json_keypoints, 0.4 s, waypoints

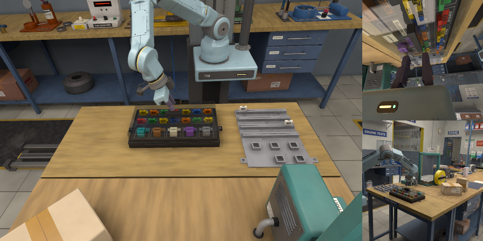R 554 -214 992, 1 42 -91, -100 2 0, 26. Base. Camera 1219 -158 1485, -75 -3 -66, 0 100 -5
{"arm": {"points": [552.6, -264.3, 1100.9, 576.9, -214.7, 991.9, 531.0, -213.8, 991.8]}, "base": [0.0, 0.0, 0.000]}

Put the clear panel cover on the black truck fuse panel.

{"arm": {"points": [552.4, -265.2, 1146.5, 576.6, -215.0, 1037.8, 530.7, -214.0, 1037.7]}, "base": [-0.1, 0.0, 0.000]}
